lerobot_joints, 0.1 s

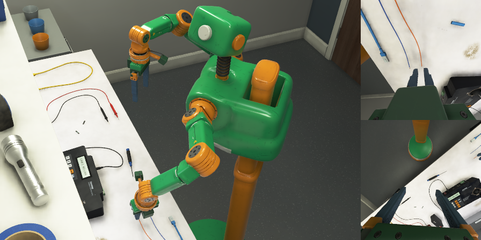R joints 124 -3 -94 69 -56 97 -107, 327 40 270, 0 0 -100, 0 100 0, 80. L joints 53 123 -98 114 -58 39 -78, 181 374 41, 23 -26 -94, 71 70 -2, 15. Torso joints 781. Camera -226 1249 1353, 23 -70 -68, -94 -35 4
{"right_j1.pos": 124.5, "right_j2.pos": -3.2, "right_j3.pos": -93.6, "right_j4.pos": 68.6, "right_j5.pos": -55.8, "right_j6.pos": 97.2, "right_j7.pos": -107.1, "right_grip.pos": 100, "left_j1.pos": 52.6, "left_j2.pos": 122.5, "left_j3.pos": -98.0, "left_j4.pos": 113.7, "left_j5.pos": -57.9, "left_j6.pos": 39.0, "left_j7.pos": -78.3, "left_grip.pos": 19, "t1.pos": 780.9}

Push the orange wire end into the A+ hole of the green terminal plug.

{"right_j1.pos": 124.5, "right_j2.pos": -3.1, "right_j3.pos": -93.6, "right_j4.pos": 68.7, "right_j5.pos": -55.8, "right_j6.pos": 97.2, "right_j7.pos": -107.1, "right_grip.pos": 100, "left_j1.pos": 52.6, "left_j2.pos": 119.5, "left_j3.pos": -101.8, "left_j4.pos": 112.1, "left_j5.pos": -58.5, "left_j6.pos": 35.0, "left_j7.pos": -79.1, "left_grip.pos": 19, "t1.pos": 780.9}
